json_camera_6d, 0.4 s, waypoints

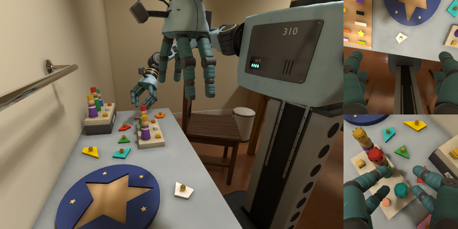R -134 -47 733, -28 92 -27, -92 -17 36, 36, tips 19 -26 131, 19 26 131, -19 26 131, -19 -27 131. L 21 -62 329, -1 92 39, -39 -37 84, 112, tips 19 66 131, 19 -66 131, -19 -66 131, -19 66 131. Base. Camera 368, 2 -92 -39
{"right": {"position": [-0.134, -0.047, 0.733], "rotation": [-0.289, -0.353, -0.890, -0.915, -0.171, 0.365], "gripper": 0.036, "thumb": [0.019, -0.026, 0.131], "index": [0.019, 0.026, 0.131], "middle": [-0.019, 0.026, 0.131], "ring": [-0.019, -0.027, 0.131]}, "left": {"position": [0.021, -0.062, 0.329], "rotation": [-0.920, 0.140, -0.365, -0.391, -0.366, 0.845], "gripper": 0.112, "thumb": [0.019, 0.066, 0.131], "index": [0.019, -0.066, 0.131], "middle": [-0.019, -0.066, 0.131], "ring": [-0.019, 0.066, 0.131]}, "base": [0.000, 0.000, 0.000]}

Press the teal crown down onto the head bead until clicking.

{"right": {"position": [-0.132, -0.120, 0.727], "rotation": [-0.289, -0.354, -0.890, -0.915, -0.171, 0.365], "gripper": 0.036, "thumb": [0.019, -0.026, 0.131], "index": [0.019, 0.027, 0.131], "middle": [-0.019, 0.026, 0.131], "ring": [-0.019, -0.027, 0.132]}, "left": {"position": [0.021, -0.062, 0.329], "rotation": [-0.920, 0.139, -0.365, -0.391, -0.367, 0.844], "gripper": 0.112, "thumb": [0.019, 0.066, 0.131], "index": [0.019, -0.066, 0.131], "middle": [-0.019, -0.066, 0.131], "ring": [-0.019, 0.066, 0.131]}, "base": [0.000, 0.000, 0.000]}
